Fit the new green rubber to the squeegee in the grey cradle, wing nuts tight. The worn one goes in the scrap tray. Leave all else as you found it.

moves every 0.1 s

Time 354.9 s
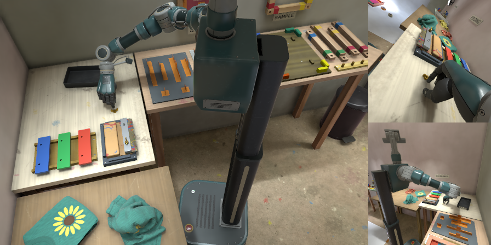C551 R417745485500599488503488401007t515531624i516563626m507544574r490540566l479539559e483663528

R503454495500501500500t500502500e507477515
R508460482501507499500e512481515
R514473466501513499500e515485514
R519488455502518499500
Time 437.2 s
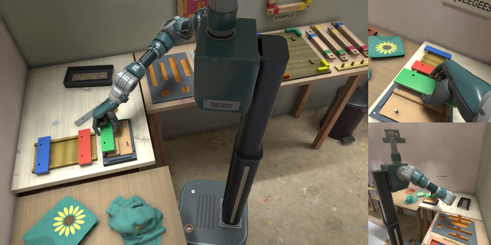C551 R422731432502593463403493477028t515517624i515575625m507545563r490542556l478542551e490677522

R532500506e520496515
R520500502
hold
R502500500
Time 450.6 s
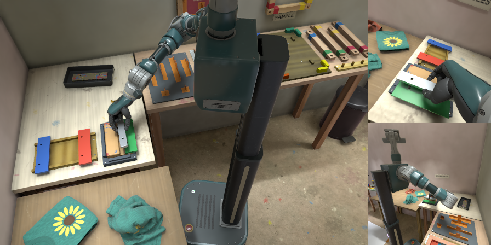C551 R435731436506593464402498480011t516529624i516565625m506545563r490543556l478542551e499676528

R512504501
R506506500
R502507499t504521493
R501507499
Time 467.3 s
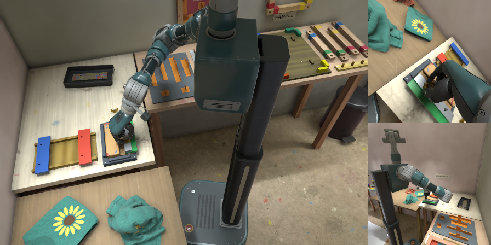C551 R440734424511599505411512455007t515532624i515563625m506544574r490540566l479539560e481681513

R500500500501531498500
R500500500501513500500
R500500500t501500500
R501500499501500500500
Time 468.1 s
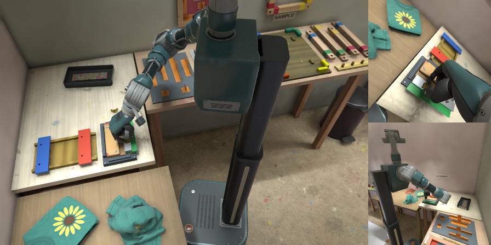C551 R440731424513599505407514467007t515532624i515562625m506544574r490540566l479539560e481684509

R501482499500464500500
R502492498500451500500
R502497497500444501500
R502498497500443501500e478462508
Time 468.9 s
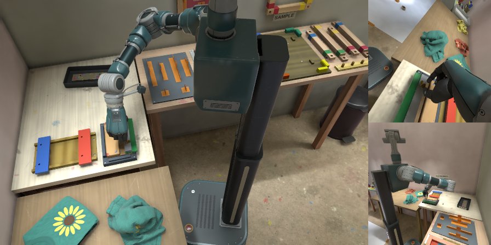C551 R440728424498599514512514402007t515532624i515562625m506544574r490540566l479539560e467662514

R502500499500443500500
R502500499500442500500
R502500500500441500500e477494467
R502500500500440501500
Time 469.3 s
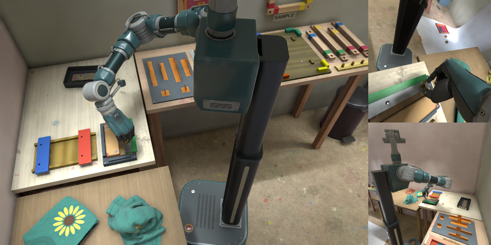C551 R440728424488599507585514449007t515532624i515562625m506544574r490540566l479539560e458660502

R501500500500440501500
R502500500500440501500e481491465
R501500500501441501500
R500502500501441501500
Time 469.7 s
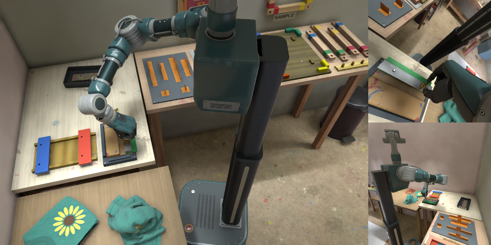C551 R440728424486599495595514528007t515532624i515562625m506544574r490540566l479539560e450656489

R500508500501450500500
R501517500501465500500e495499482
R501518499500491500500
R501511498500517500500
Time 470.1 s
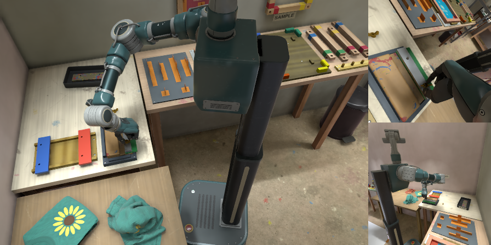C551 R440733424489599491579514560007t515532624i515562625m506544574r490540566l479539560e448656482

R501504499500540500500
R501501499500552500500e511511523
R501500499500558500500
R501499498500559500500
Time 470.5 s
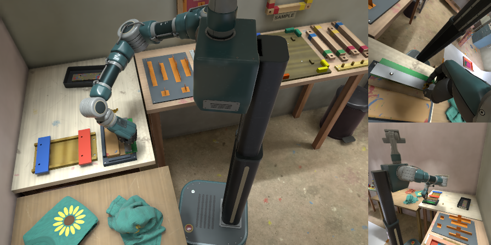C551 R440734424486599501599514493007t514531624i515562625m506544574r490540566l479539560e452661490

R501499498500560500500t500500501e519509535
R500499498499560500500t501500501
R500499498499559500500
R500499499499559500500t502501500e523504533
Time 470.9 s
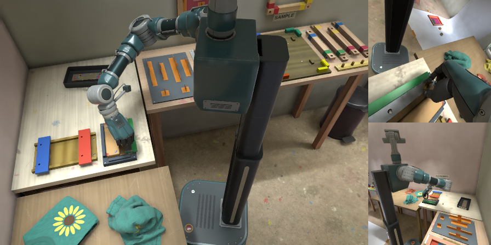C551 R440734424490599511569515429007t514531625i515563625m506544574r490540566l479539560e460664503

R500500499499559500500
R500500499499558500500e526509526
R500499498499557500500t502500500i500499500e535529519
R500499498499556500500e540540510
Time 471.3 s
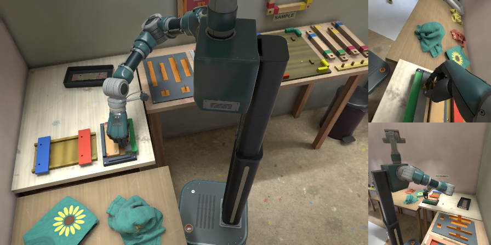C551 R440734424502599514487514402007t514531625i515563626m506544574r490540566l479539560e471669514

R500500500500557500500
R500499500500559500500
R499500499500560500500t502500500
R499500499500560500500
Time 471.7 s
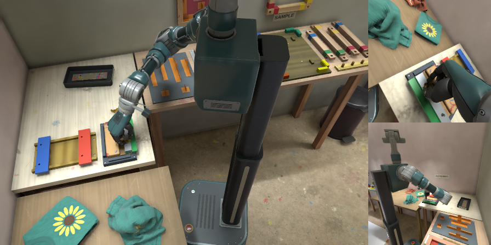C551 R440734424511599509426514434008t515531625i515563626m506544574r490540566l479539560e483683512

R500494500501546501500i500498499
R501484499501516501500t501501499
R500480499501484501500
R501486499501460501500
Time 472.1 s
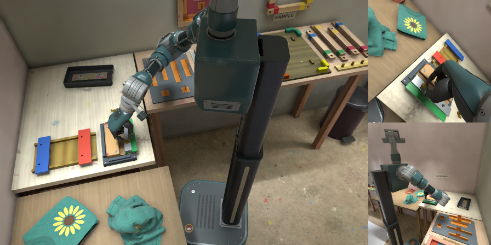C551 R440729424512599507413514452006t516532624i516561625m506544574r490540566l479539560e485687509

R502495499501446501500t499500500
R502498498500441501500i500501501
R502498497499440501500
R502498497499441500500
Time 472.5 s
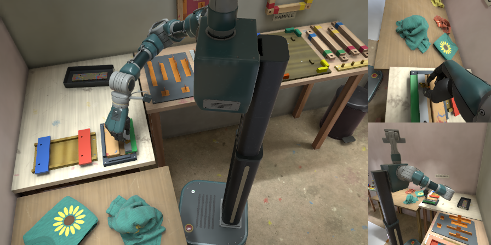C551 R440728424503599514475514404007t516532624i516563626m506544574r490540566l479539560e478675515

R502499498500440500500
R502499498500440500500
R502500499500440500500
R502500499500440500500
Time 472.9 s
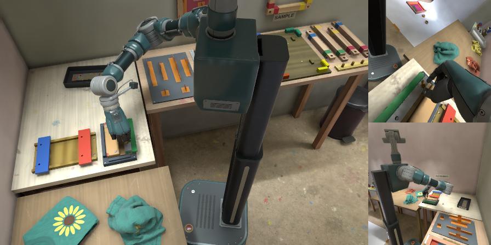C551 R440728424492599512554514417007t516532624i516563626m506544574r490540566l479539560e467669508

R502500499500440500500
R502499499500441501500
R502500500500441501500e476487468
R502500500500440501500e476482468
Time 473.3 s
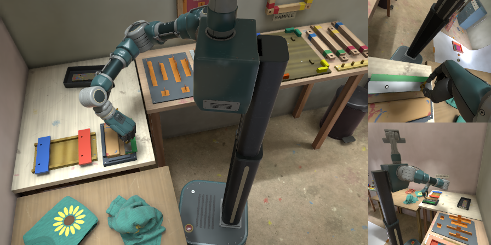C551 R440728424486599503595514474007t516532624i516563626m506544574r490540566l479539560e457665496

R501501500501440500500
R501501500501441500500
R501506500500448500500
R501515500500462501500
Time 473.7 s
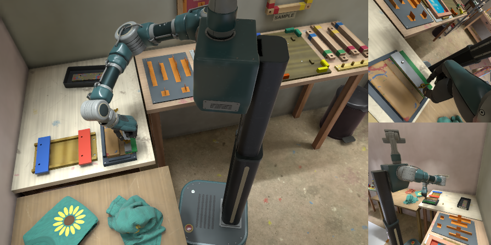C551 R440729424489599491581514556007t516532624i516563626m506544574r490540566l479539560e450660485

R501519500500485501500
R501513499500513500500e502505500
R501505498500536499500e506508510
R500501498500550500500
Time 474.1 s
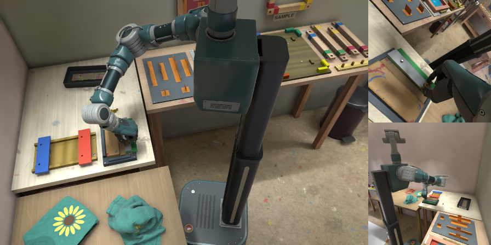C551 R440734424487599495592514536007t515532624i516563626m506544574r490540566l479539560e451662485

R501500498500557500500
R501499498500559500500
R500499499500559499500
R500499499499559499500i500499499
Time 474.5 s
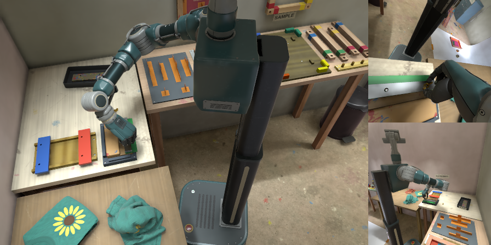C551 R440734424488599507589514457007t514531624i516563626m506544574r490540566l479539560e458668496

R500499499499560500500t501500501i499499499
R500499499500560500500
R500499499500559500500t502500501
R500500498500559500500
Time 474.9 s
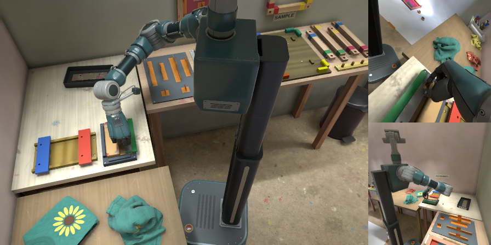C551 R440734424495599514538514409007t514531625i515563625m506544574r490540566l479539560e469672508

R500500498499559500500
R500500499499558500500t502500500
R500499499500557501500t502500499
R500499499500558501500t502500499
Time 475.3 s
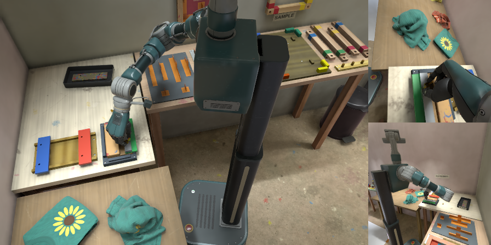C551 R440734424507599513460514410007t515531625i515563625m506544574r490540566l479539560e479678514

R499500499500559500500
R499500500500559500500i500498500
R500499500501551501500
R500499500501530501500
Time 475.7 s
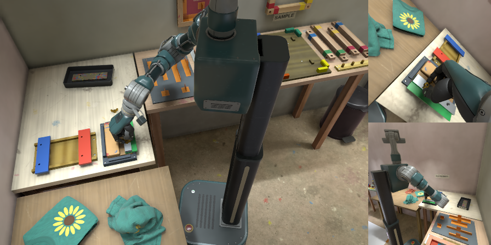C551 R440734424514599504408514464008t516531624i515562626m506544574r490540566l479539560e487691507

R500499500501511501500
hold
Rt500501500
R501500499t499501500
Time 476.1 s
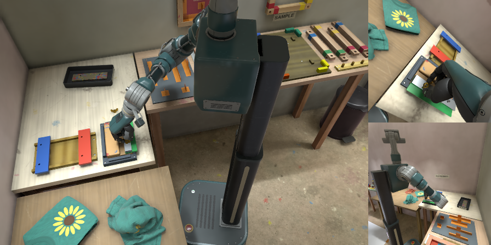C551 R440734424513599503404514474007t516531624i515562626m506544574r490540566l479539560e488692506

R501499499500499500500
R501490499500493500500
R501481499501483500500
R501482498501466500500
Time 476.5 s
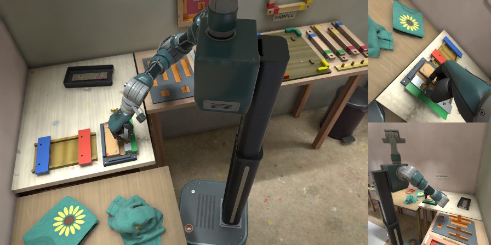C551 R440729424512599506410514459006t515531624i515561625m506544574r490540566l479539560e486690507

R502491497500451500500i500500499
R502497498500443500500i500501500
R503498498500441501500
R502498498499441501500
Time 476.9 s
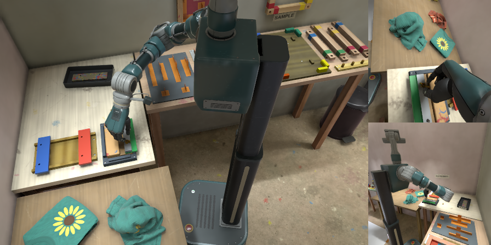C551 R440728424506599514456515411007t515531624i516562625m506544574r490540566l479539560e479678514

R502499498499441500500
R502500498500440500500
R502500498500440500500
R502500499500440500500
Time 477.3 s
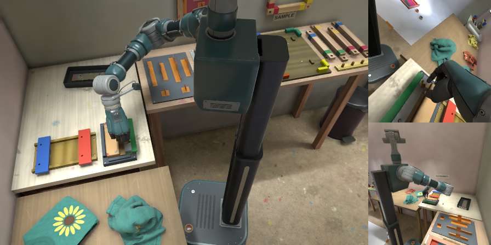C551 R440728424493599513545515412007t515531624i516562625m506544574r490540566l479539560e469671509

R502500499500441500500
R502500500500441500500
R502500500500440500500
R502500500501440500500
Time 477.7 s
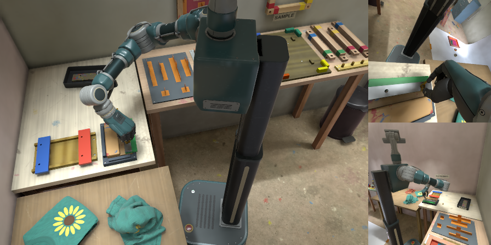C551 R440728424486599503596514474007t515531624i516562625m506544574r490540566l479539560e459668497

R502500500501441501500e480487468
R501501500501441501500
R500503500500442501500
R501511500500454500500
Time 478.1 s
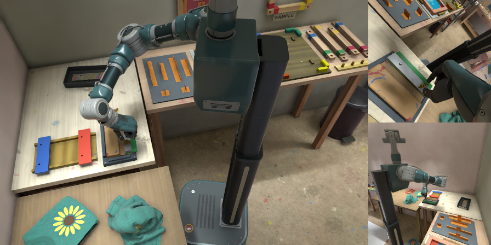C551 R440729424488599492585515551007t515531624i516562625m506544574r490540566l479539560e452663486

R501518500501471500500
R501517499501499500500
R501509498500525500500e505508505
R501502498500545500500e509510515
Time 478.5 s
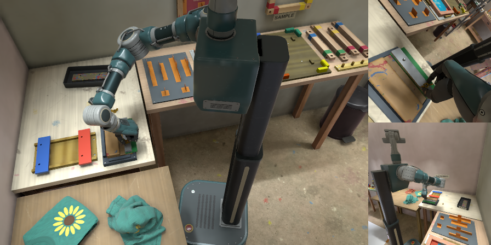C551 R440734424487599494588514545007t515531624i516562625m506544574r490540566l479539560e452665484

R501500499500555500500
R501500499500559500500
R500499498500559500500e519511530
R500499498499559500500
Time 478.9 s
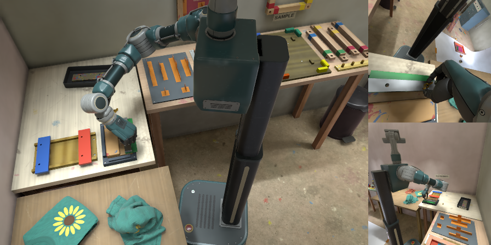C551 R440734424487599505593514467007t514531624i516562625m506544574r490540566l479539560e458670494

R500499498499559500500
R500500499499559500500
R500500499500559500500t502500500e526507531
R500499499500560500500
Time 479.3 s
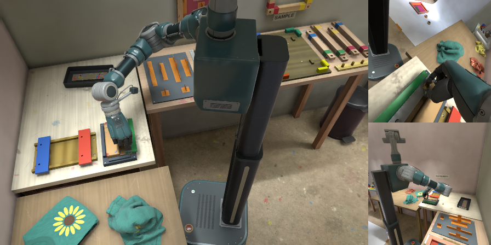C551 R440734424495599514538515409007t514531624i516563626m506544574r490540566l479539560e468674506

R500499499499560500500
R500499499499559500500i499499500
R500499499500559500500t502500501
R500500499500559500500
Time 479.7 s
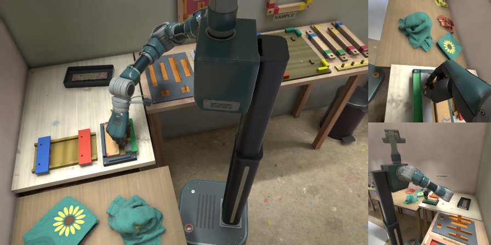C551 R440734424507599513459515410008t515531625i515563626m506544574r490540566l479539560e479678513

R500500499500559501500t502500500
R500500500500560501500i500498499
R499498500501557501500
R500490500501532501500
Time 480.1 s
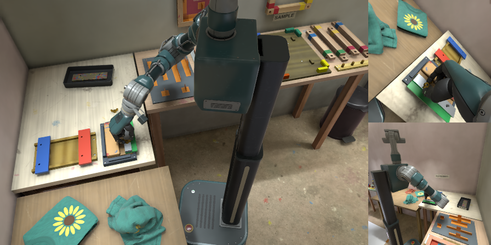C551 R440734424514599504407514466008t516531625i515563625m506544574r490540566l479539560e488691508

R500481499501500501500
R500482499501470501500t501501500
R501490498501452501500t499501500
R502497498500443500500i500501500
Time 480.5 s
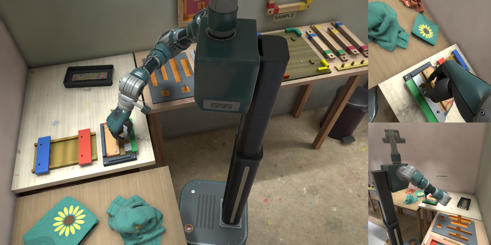C551 R440729424509599511430514430006t516531624i515561625m506544574r490540566l479539560e485686511

R503498498500440500500
R502498498500440500500t499500500
R502499498500440501500
R502499498499440500500
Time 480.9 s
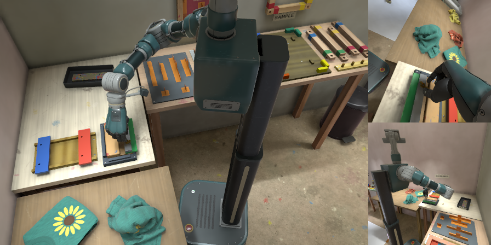C551 R440728424499599515505515401006t515532624i516562625m506544574r490540566l479539560e475674513

R503500498499440500500
R502500499500440500500
R503500499500440500500
R502500499500441500500
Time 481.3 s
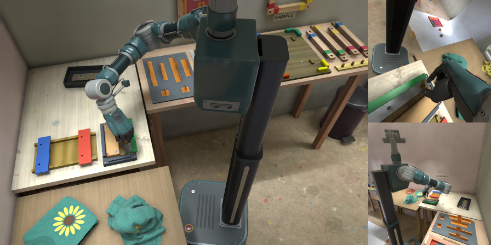C551 R440728424489599508577514438006t515532624i516562625m506544574r490540566l479539560e464670504

R502500500500441500500
R502500500501440501500
R501500500501440501500
R501501500501441501500e482485472
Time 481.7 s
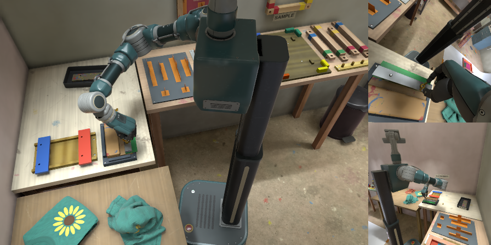C551 R440728424486599498598514515006t515532624i516562625m506544574r490540566l479539560e455666491

R500503500500443500500
R501510500500454500500
R501519499500471500500
R501517499501499500500
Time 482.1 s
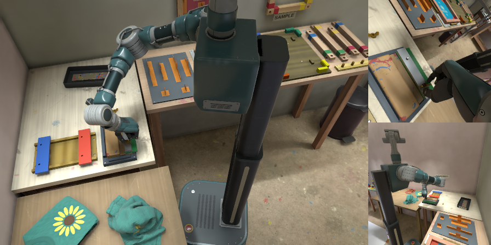C551 R440732424489599491577514563006t515532624i516562625m506544574r490540566l479539560e451663483

R501509499500525500500
R501502499500545500500
R501500499500554500500e513511522
R501499498500558500500
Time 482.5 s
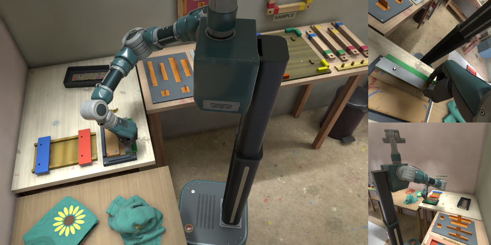C551 R440734424486599499599514507007t514531624i516562625m506544574r490540566l479539560e455668488

R500499498500559500500
R500499498500560500500
R500499498499560500500t502500500i499500501e524509533
R500499498499559500500
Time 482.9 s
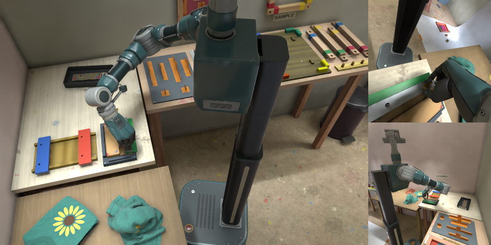C551 R440734424490599510572514432007t514531624i515563626m506544574r490540566l479539560e464673500

R500499499499559500500
R500500499500559500500t503500500
R500500499500560500500i500499499
R500499499500560500500
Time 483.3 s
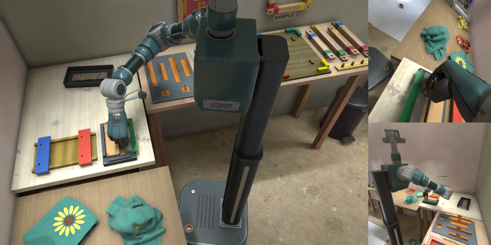C551 R440734424501599515498515401007t515531624i515563626m506544574r490540566l479539560e475676511

R500499499500559500500
R500499499500559501500
R500499499500559501500
R500499499500560501500i500498499
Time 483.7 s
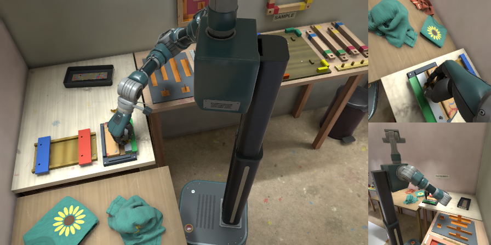C551 R440734424511599509426515434008t516531624i515563626m506544574r490540566l479539560e485685512

R499500500500557501500
R500499500500539501500
R500499500501517501500t500501500
Ri500499500
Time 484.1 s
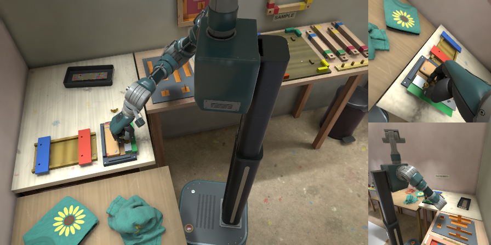C551 R440734424513599503405514473007t516531625i515562625m506544574r490540566l479539560e491694504

hold
R501499499
R501498499t499500500
R501490499500493500500
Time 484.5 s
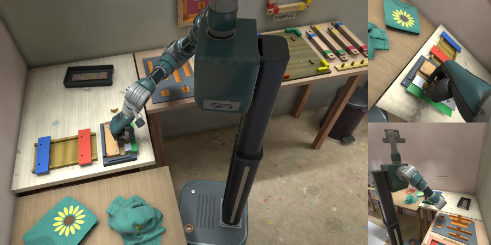C551 R440734424513599504405514473007t516531625i516562625m506544574r490540566l479539560e491694504

R501481498500483500500
R501482498500467500500
R502491498501452500500
R502497498500443500500i500501500
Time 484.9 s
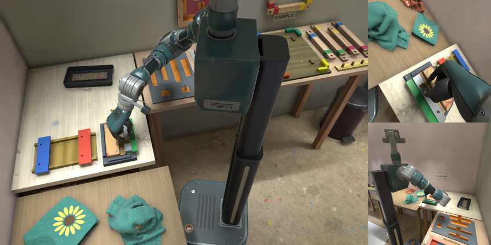C551 R440729424511599510424515437006t515531625i516561625m506544574r490540566l479539560e486687510

R502498498500440500500
R502498498499440500500
R502499498499441500500
R502500498499441500500
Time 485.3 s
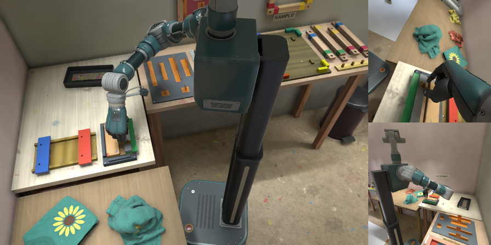C551 R440728424499599515505515401007t515531625i516562625m506544574r490540566l479539560e476676512

R502500498500440500500
R502500499500440500500
R502500499500440500500
R502500500500441500500
